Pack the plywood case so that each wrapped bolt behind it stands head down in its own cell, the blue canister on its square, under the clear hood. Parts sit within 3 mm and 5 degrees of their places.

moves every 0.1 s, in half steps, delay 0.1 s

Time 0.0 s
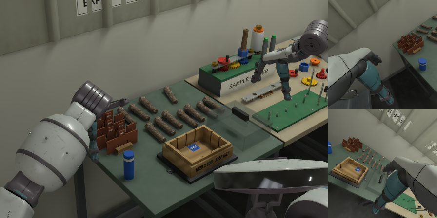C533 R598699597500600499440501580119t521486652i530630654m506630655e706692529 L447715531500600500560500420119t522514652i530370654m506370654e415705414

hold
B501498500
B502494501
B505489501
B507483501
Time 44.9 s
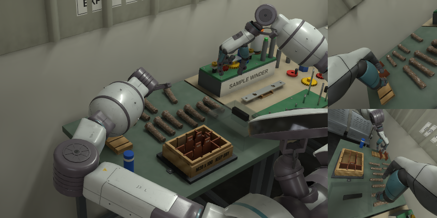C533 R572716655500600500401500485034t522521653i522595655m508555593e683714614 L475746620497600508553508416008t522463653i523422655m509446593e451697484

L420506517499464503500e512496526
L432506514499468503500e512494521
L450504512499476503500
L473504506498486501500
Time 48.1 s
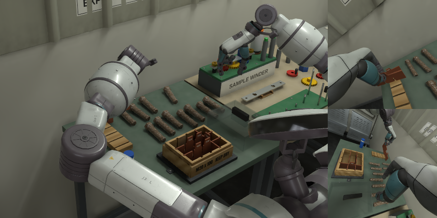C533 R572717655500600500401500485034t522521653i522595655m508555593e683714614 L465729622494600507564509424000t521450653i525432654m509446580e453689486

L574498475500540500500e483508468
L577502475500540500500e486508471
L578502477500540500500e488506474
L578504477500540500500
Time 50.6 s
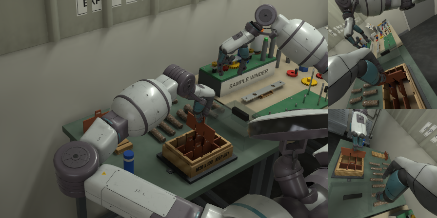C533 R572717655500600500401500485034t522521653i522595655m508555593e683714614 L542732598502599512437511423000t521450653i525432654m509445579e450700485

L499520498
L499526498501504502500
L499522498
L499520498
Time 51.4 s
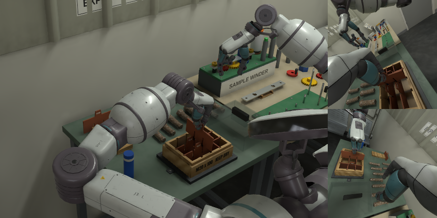C533 R572717655500600500401500485034t522521653i522595655m508555593e683714614 L541740597502599513435511425000t521450653i525432654m509445579e450705485

L500510500e500498500
L503508498
L504506495t503487496i502512496m500499500
L502506496
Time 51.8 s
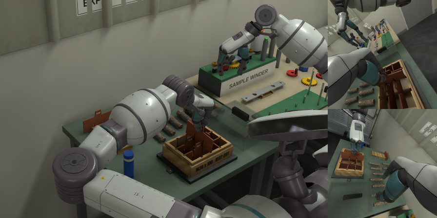C533 R572717655500600500401500485034t522521653i522595655m508555593e683714614 L542742597502599513435511425000t521450653i525432654m509445579e449705484

L502510499
L500512500
L500514500
hold
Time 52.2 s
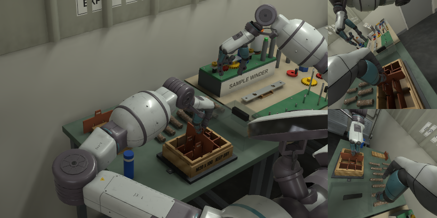C533 R572717655500600500401500485034t522521653i522595655m508555593e683714614 L542744596502599513435511425000t521450653i525431655m509444579e449706484

hold
hold
L500500500
hold
L496506505495500496500
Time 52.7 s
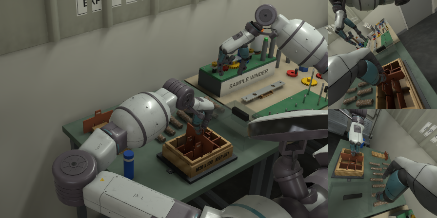C533 R572717655500600500401500485034t522521653i522595655m508555593e683714614 L542745596502599513435511425000t521450653i525431655m509444579e449707484

L494512509491500494500
L494518509491500494500
L496520508494500494500
L496526505e501512502
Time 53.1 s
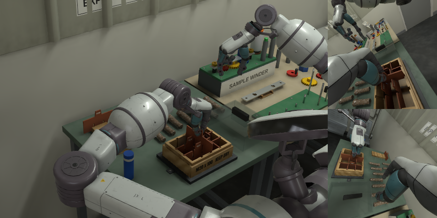C533 R572717655500600500401500485034t522521653i522595655m508555593e683714614 L541748598506600507435510424000t521450653i525431655m509444579e450710486

L498532501499500498500e500514500
L499534498e499516498
L499536498e499516498
L498526501
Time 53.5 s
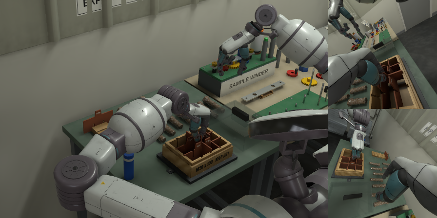C533 R572717655500600500401500485034t522521653i522595655m508555593e683714614 L541755598507600507435510424000t521450653i525431655m509444579e449713486

L500518500
hold
hold
hold
Lt503491497i502510497
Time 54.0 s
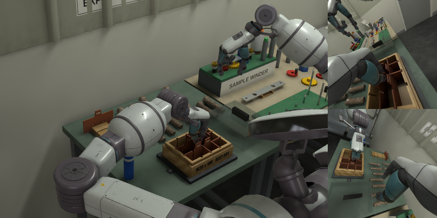C533 R572717655500600500401500485034t522521653i522595655m508555593e683714614 L541757598507600507435510424000t521450653i525431655m509444579e449714485

Lt501497499i501503499
L500502500t500501500i500499500
L500496500
L500470500t500501500i499499500
L497438502500498500500
L479426509498490501500t500503500i499497500e502458499
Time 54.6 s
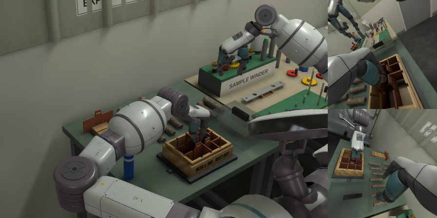C533 R572717655500600500401500485034t522521653i522595655m508555593e683714614 L540751598507600507436510424000t521452653i524429655m509444579e449711486

L457436519498480501500t500508500i499493500m500501503e499456491
L435464529500470500500t500509500i499492500m500502505e495466482
L421492533500464500500t500507500i499496500m500501509e493480478
L417504534500462500500m500500507e493490483
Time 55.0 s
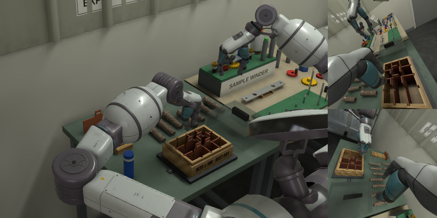C533 R572716655500600500401500485034t522521653i522595655m508555593e683714614 L528742603505600507452509413006t521461653i523422655m509446585e449704483

L416506536500462500500m499499505e494490484
L416506536501462502500m499500503e497488488
L418502535501462502500m500500503e499484491
L418506532501462502500m500500503
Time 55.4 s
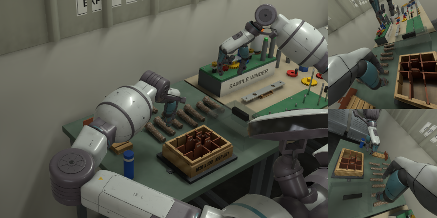C533 R572716655500600500401500485034t522521653i522595655m508555593e683714614 L511743611504600508477509403008t521462653i523422655m508446591e448702480

L418506535501460502500
L416506536501460502500
L417506538499462503500e506492513
L418506535499462503500e508488516
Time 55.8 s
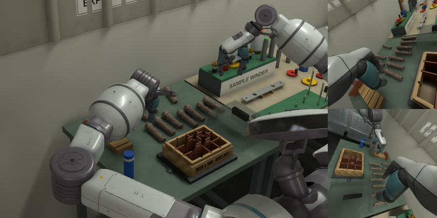C533 R572717655500600500401500485034t522521653i522595655m508555593e683714614 L493744619501600508505508400008t521462653i523422655m508446592e449701481

L418504535501462502500e508490516
L416504536501462502500e510490519
L418508535501462502500
L419506537499460503500
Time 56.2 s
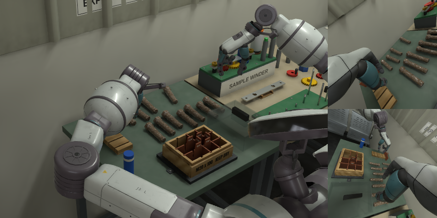C533 R572716655500600500401500485034t522521653i522595655m508555593e683714614 L476745626499600508532508405008t521462653i523422655m508446592e451699486

L416508536499460503500
L417506538499462503500e521494539
L416508536499462503500e523494538
L421506536501462502500e526494547
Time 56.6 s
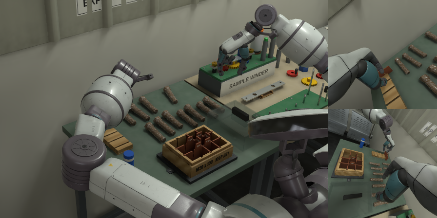C533 R572717655500600500401500485034t522521653i522595655m508555593e683714614 L458746634497600506557507418008t521462653i523422655m508446592e455699494

L426506533501464502500
L437504528501470504500
L451504523501476504500
L473502513
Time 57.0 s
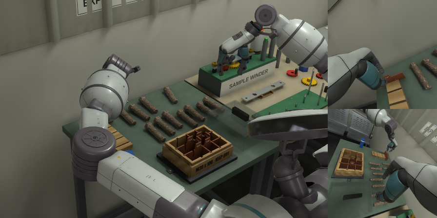C533 R572717655500600500401500485034t522521653i522595655m508555593e683714614 L444747640495600506573508433008t521462653i523422655m508446592e460699502

L492502506
hold
L503502501500500500500
hold
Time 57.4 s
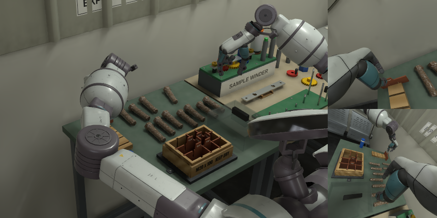C533 R572716655500600500401500485034t522521653i522595655m508555593e683714614 L443747640494600506574508434008t521462653i523422655m508446592e461699503

L500504500t500498500i500502500
L501520502t500495500i500505500
L501536502i500505500
L502542503t500495500i501506500e499514503
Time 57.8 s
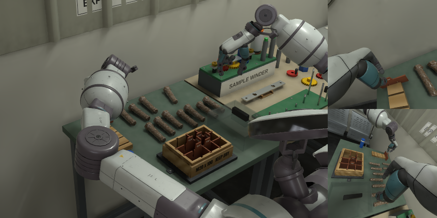C533 R572716655500600500401500485034t522521653i522595655m508555593e683714614 L444751641494600506575508434002t521458653i524426655m508446592e461701503

L501536502t500496500i501506500
L502532499t500496500i501506500
L499528498t500496500i501506500
L500516500t500495500
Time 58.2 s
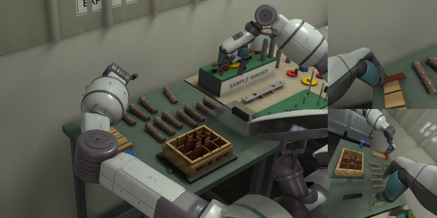C533 R572716655500600500401500485034t522521653i522595655m508555593e683714614 L444758641494600506574508434000t521454653i525432656m508446592e460704503

L500506500t500497499i500504498
Lt501492497i501509496m500500497
Lt502487495i502514494m500501496
Lm500500496
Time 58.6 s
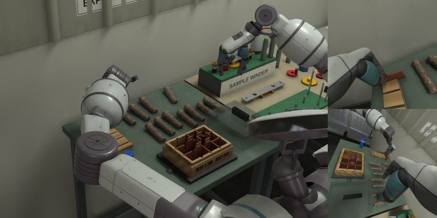C533 R572717655500600500401500485034t522521653i522595655m508555593e683714614 L444759641494600506574508434000t521452653i525434655m508446590e460705503

Li502514495m500500496
Lm500500496
L500496500m500500496
L500476500m500500496
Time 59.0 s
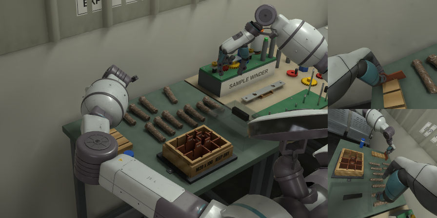C533 R572717655500600500401500485034t522521653i522595655m508555593e683714614 L444758641494600506574508434000t521452653i525434655m508446585e460705503

L500450500
L501420502t502487496m500500496e508458502
L502404499498500501500e512448504
L508392497498504501500e511450498
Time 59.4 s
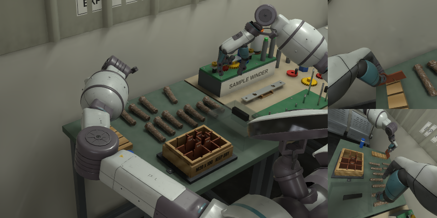C533 R572717655500600500401500485034t522521653i522595655m508555593e683714614 L444744641494600506574508434000t521452653i525434655m508446580e461697504

L519400490500508500500m500499498e503452491
L542434477500520500500
L566474461501532502500
L578496455501540502500
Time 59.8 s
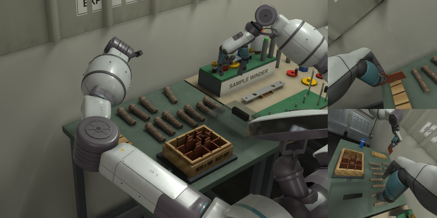C533 R572717655500600500401500485034t522521653i522595655m508555593e683714614 L452729636494600507565509424000t521452653i525434655m508445578e459691497

L580500454500540500500e466504441
L580502454500540500500e471502445
L583502455500540500500
L583502455500540500500
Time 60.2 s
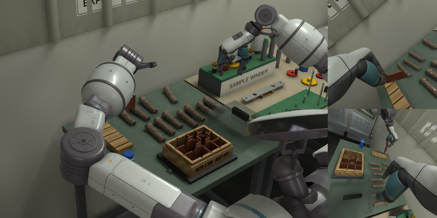C533 R572716655500600500401500485034t522521653i522595655m508555593e683714614 L469729627494599509540511409000t521452653i525434655m508445578e452692486

L580504454497540499500
L580504454499542498500e483510468
L581502456499542498500e485508467
L580502454500540500500e488510474
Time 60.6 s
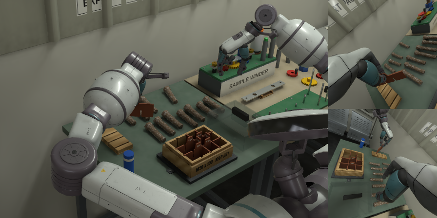C533 R572717655500600500401500485034t522521653i522595655m508555593e683714614 L486729617496599511512511401000t521452653i525434655m508445578e449694479

L581500456500540500500e489510476
L581504456500540500500e492512484
L581500456499540498500
L581502456499540498500
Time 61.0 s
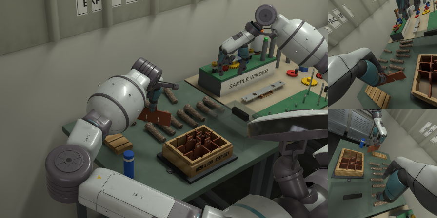C533 R572717655500600500401500485034t522521653i522595655m508555593e683714614 L503729608497599512484511402000t521452653i525434655m508445578e447696474

L580500454500540500500
L581502456498540501500e498512501
L581502456498542501500e501508504
L579502457499540498500e501514509
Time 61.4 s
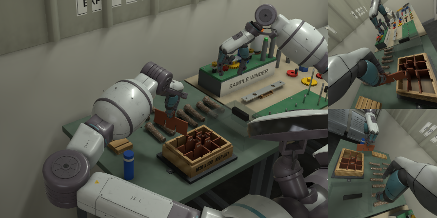C533 R572716655500600500401500485034t522521653i522595655m508555593e683714614 L519729598499599513456511411000t521452653i525434655m508445578e446698474

L576504459499538498500e500514507
L560514467499530498500
L542520477500522500500
L523520487
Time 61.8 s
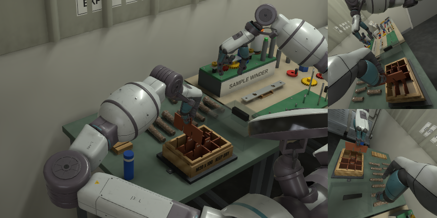C533 R572717655500600500401500485034t522521653i522595655m508555593e683714614 L532731591502599513438511422000t521452653i525434655m508445578e446701475

L508506497499504498500
hold
hold
L502512499498500501500
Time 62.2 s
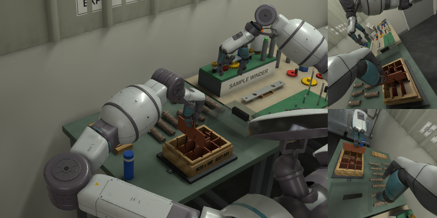C533 R572717655500600500401500485034t522521653i522595655m508555593e683714614 L533732591502599512437511424000t521452653i525434655m508445578e446702476

L502522499499502503500
L500524500501502504500
L498520501t503487495i502513495
L500520500499500503500
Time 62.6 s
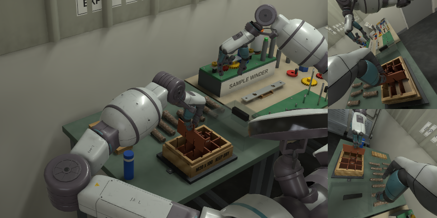C533 R572717655500600500401500485034t522521653i522595655m508555593e683714614 L533737591500599512436510424000t521452653i525434655m508445578e446704476

L500520500
L500516500
L500512500
L500510500
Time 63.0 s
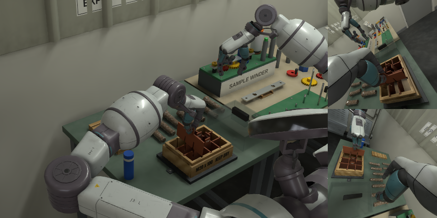C533 R572717655500600500401500485034t522521653i522595655m508555593e683714614 L533740591500599512435509424000t521453652i525434655m508445578e446705476

L502510499
L502510496
L502506496e499498498
L502506496e499498498
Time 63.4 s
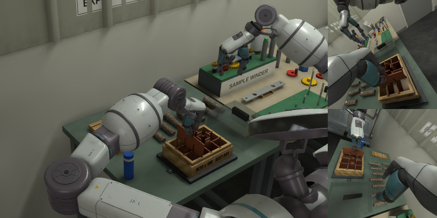C533 R572717655500600500401500485034t522521653i522595655m508555593e683714614 L533742590500599512436509424000t521453652i525434655m508445578e446706476

L502508499e500502500
L500510500e500504500
L500514500e500506500
Le500506500
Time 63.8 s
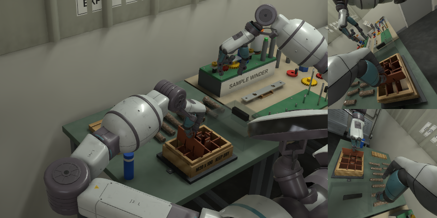C533 R572717655500600500401500485034t522521653i522595655m508555593e683714614 L534744590500599512436509424000t521453652i525434655m508445578e446707476

hold
hold
L500500500
L498500501499500498500
L496506505495500496500
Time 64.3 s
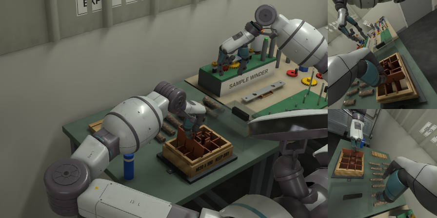C533 R572717655500600500401500485034t522521653i522595655m508555593e683714614 L534745590500599512435509424000t521453652i525434655m508445578e446707476

L493510507493500493500
L493516507493500493500
L494520506494500494500
L498528504495500496500e502512506
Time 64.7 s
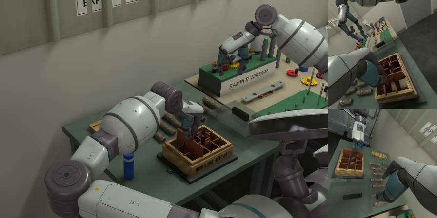C533 R572717655500600500401500485034t522521653i522595655m508555593e683714614 L532747591504600507436508424000t521453652i525434655m508445578e446711477

L499532503e499508498
L500534500e499512498
L500532500
L500528500
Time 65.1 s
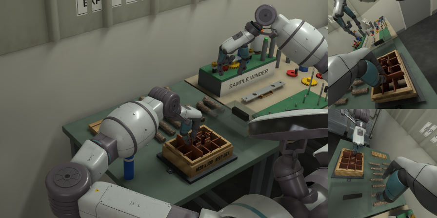C533 R572717655500600500401500485034t522521653i522595655m508555593e683714614 L532754591505600506436508424000t521453652i525434655m508445578e446713477

L500518500
hold
hold
L500502500
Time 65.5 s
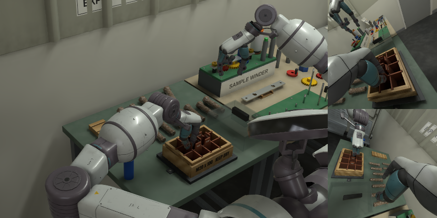C533 R572716655500600500401500485034t522521653i522595655m508555593e683714614 L532757591505600506436508424000t521453652i525434655m508445578e446715477

hold
R496504501t500502500i500497500 Lt503490497i502509497
R473520499503496501500t500505500i500494500 Lt501497499i501503499
R445540496504492502500t500505500i500494500 L500500500t500501500i500499500
R422556494505488504500t500505500
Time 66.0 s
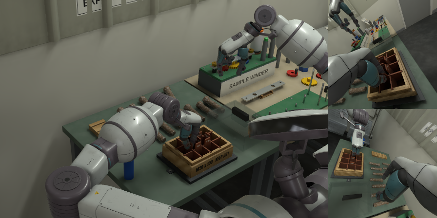C533 R568719655500600501402500483029t522524653i522591655m508555593e680716615 L532757591505600506436508424000t521453653i525433655m508445578e446715477

R412562494507486503500t500502499i500496499e446520516 L498494501t500501500
R407566494507486503500t500506499i501492499m500500497e445518515 L500466500i499499500
R407564494508486504500t500501500i500500499m500499500 L497434499t500503500i499497500
R406560493508486504500t500502500i500499500m500499500 L477416494498496501500t501507500i499491499m500501503
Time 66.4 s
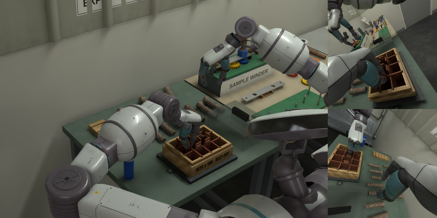C533 R550732654497600505404499473020t522529653i523584654m509555591e668720619 L532752591505600506436508424000t521455653i525432655m508445578e446711477

R405556494508486504500t499498501i499504501m500500502 L450416490498492501500t500510500i498488499m500501505e494454473
R399548492508486504500 L424428483498486501500t500512500i498487500m500501510
R395542493508486504500 L409442479497484502500t500512501i499488501m500499506
R391534491508484504500e408510506 L402450479497484502500t500512500i498489500m500500503
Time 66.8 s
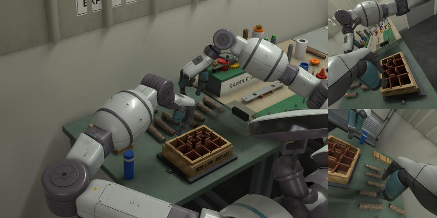C533 R529743653494599509407498463024t521527654i522588655m509554593e651725621 L521736589504600505442506419014t521467653i523418654m508446586e444704469

R392532492508486504500e406508503 L400450480497484502500t500511500i498490500m500500503
R393528494508486504500e405506498 L402452479495482503500t500508500i499492500m500500503
R392528492508486504500e402510493 L404452478495482503500t500504500m500500503
R392528492508486504500e401506489 L402452479497484502500t500501500m500500503
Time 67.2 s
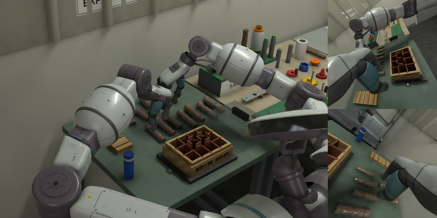C533 R506750652490599513412497453024t521527654i522588655m509554593e630727621 L500726584502600502452503412033t521479653i521406655m509446590e442700459

R392530492508486504500e401504484 L405454479497484502500
R393532494511486505500e399504481 L421460483497486502500m500500502
R400536494508488504500e402508476 L442470488497490502500
R430544496505492504500e435512481 L470484494
